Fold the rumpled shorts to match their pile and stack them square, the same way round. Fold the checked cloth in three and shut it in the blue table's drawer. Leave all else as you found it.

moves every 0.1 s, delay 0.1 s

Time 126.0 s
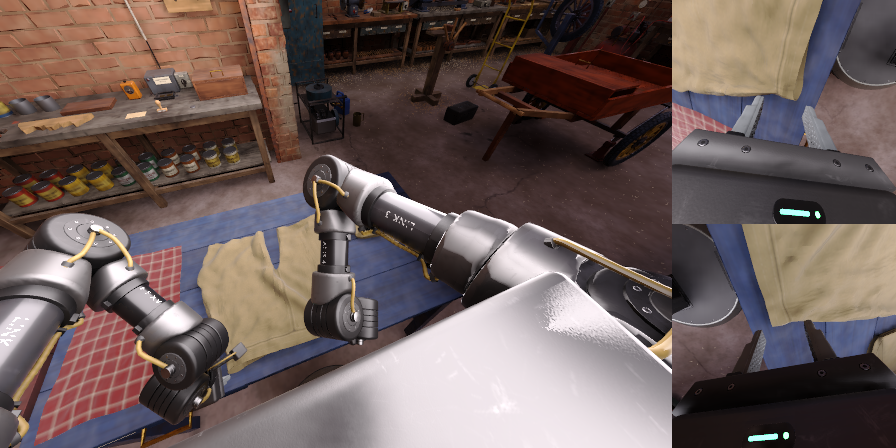C551 R508668297490595528466470589054e501572329 L429668268490596528533529410055e401574294

hold
hold
hold
hold
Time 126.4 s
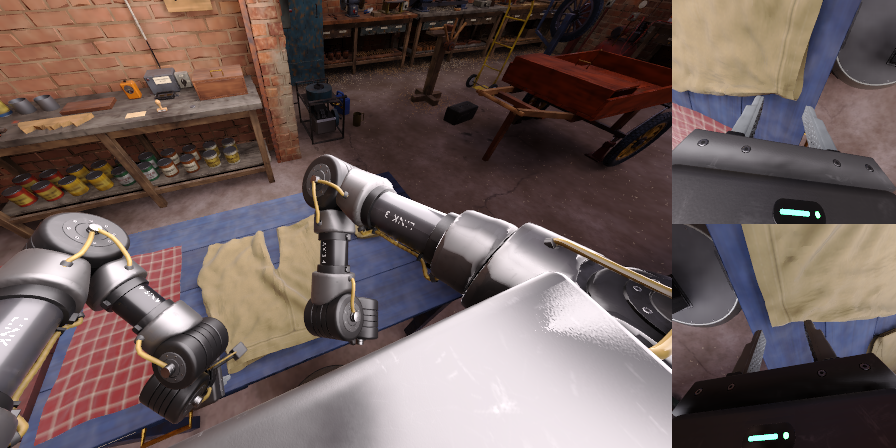C551 R508668297490595528466470589054e501572329 L430668268490596527533529410055e401574293

R501497508499498499500 L505499503499502501500
R502494517499496498500 L511499507498505501500
R505492529498494497500 L518498512497508500500
R507490536497491496500 L523496515495510500500
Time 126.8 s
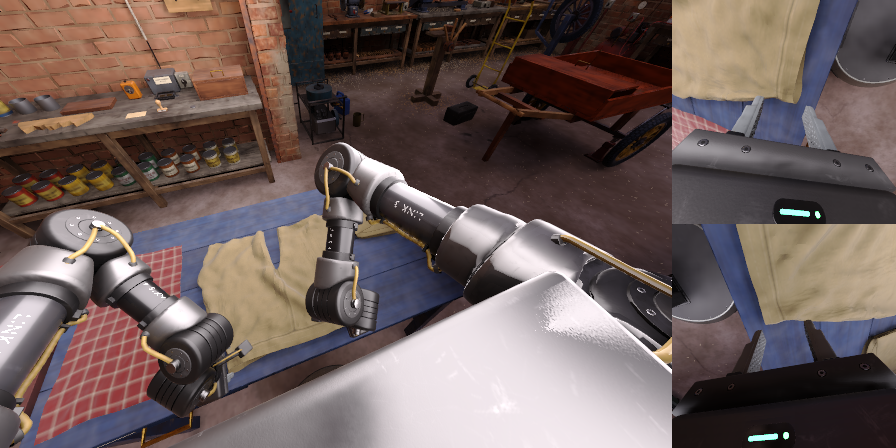C551 R509666304491596526461472588054e512567338 L434668271491596526527527408055e402573294

R507487543497489496500e584481541 L527495516494512500500
R507486545497489496500e582482531 L529495517494513500500
R508486547496488495500e576485519 L530496517494514499500
R506487545496487495500e563486512 L529496517495514499500
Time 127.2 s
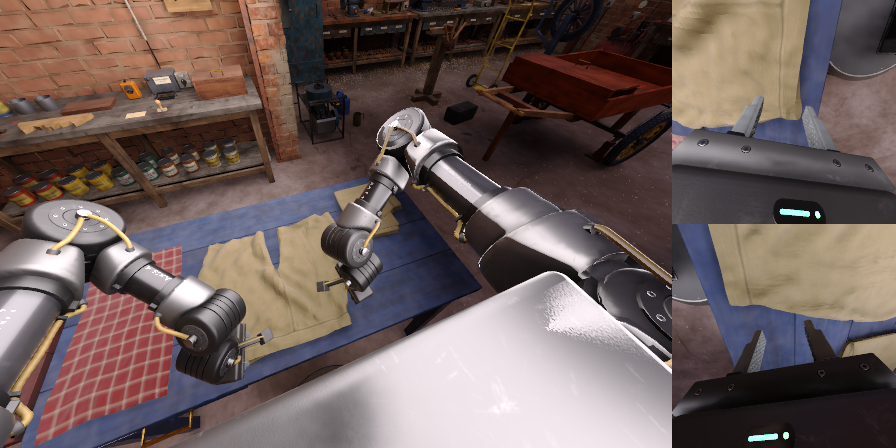C551 R512660324495598519444481581054e544560351 L446666279496598517507518402055e403568296

R505487544497487495500e549486507 L528496516495514499500
R504488543497488495500 L527496515494514500500
R503490540497488495500 L526497514494514500500
R502491538497488495500 L525497514494514500500
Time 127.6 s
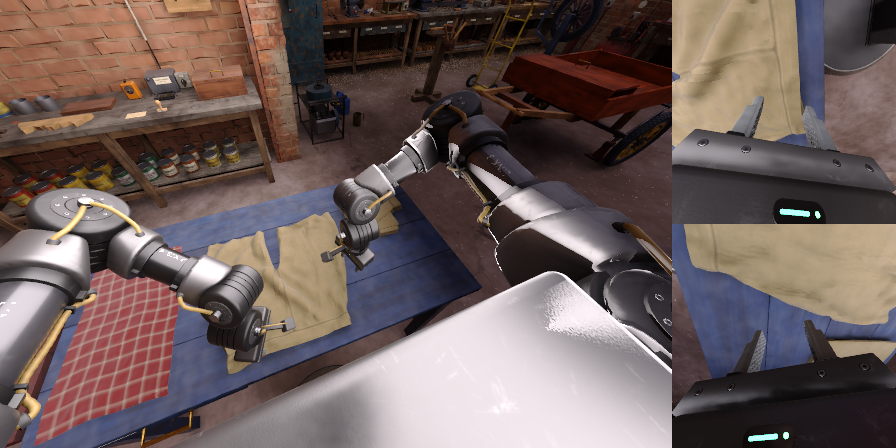C551 R513656340498599515432488572054e560554352 L457665284498599511489510401055e409565299

R500493536497488495500 L524497513494514500500
R498494534497488495500 L523498512494514500500
R496496532497488495500 L522499512495514499500
R494497529498488495500e486493500 L521499511495513499500
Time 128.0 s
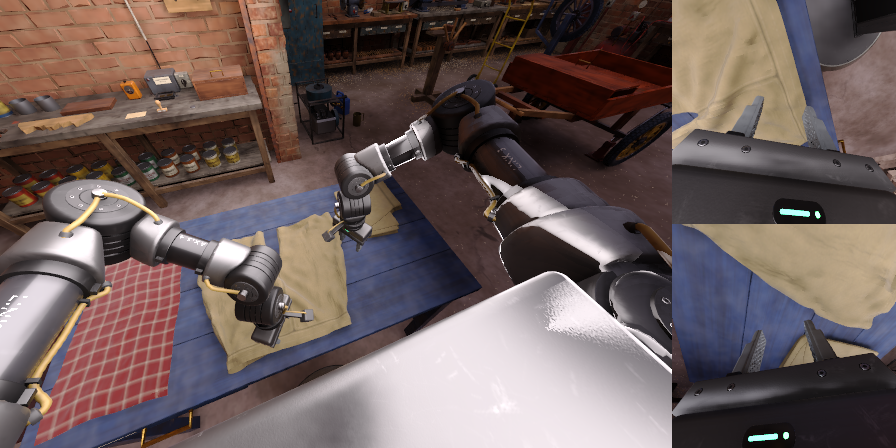C551 R513654356504599509418498558054e560550352 L467664290500600501467501406055e415564301

R493499528502487496500e485493500 L520500511497513500500
R491499528506487498500e486495499 L520500511499513500500
R492500527507487499500 L520500510499513499500
R491500527507486499503 L520500509499513499500
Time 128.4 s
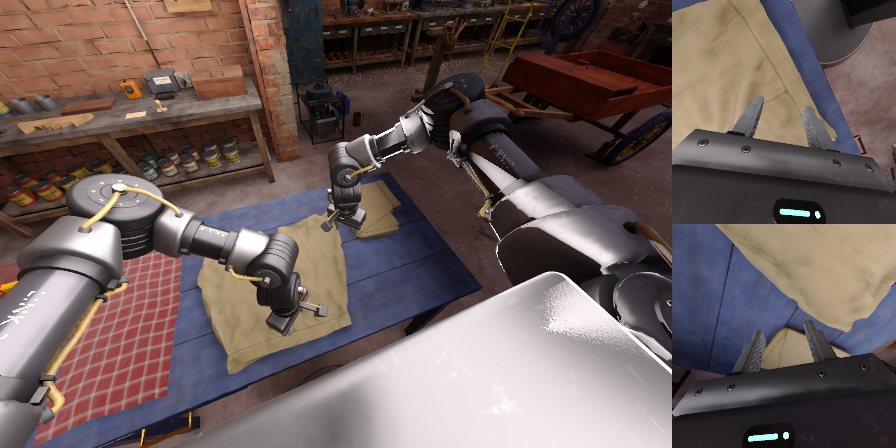C551 R510652366505599516410498543054e555546352 L475662294500600499451499413055e423562303

R490498528508486499500e495502500 L519498510500513499500
R490500525507487499500 L519500509500513500500
R490500525507487500500 L519500508500514499500e517502501
R491501524507486500500 L519501506499513499500e513509500
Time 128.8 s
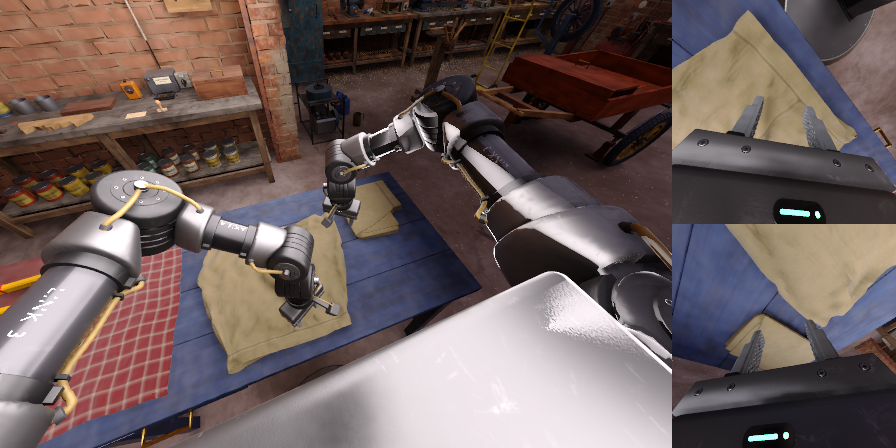C551 R505653378502597526403495524057e552549352 L483664298501600498435499424055e431563304

R490501524508486499500e498505500 L518500507500513499500e513507500
R489501523508487499500 L518500507500513499500
R490502522507487499500e500509500 L518500506500513499500
R489501522507486500500e502510500 L518500505499513500500e517502500
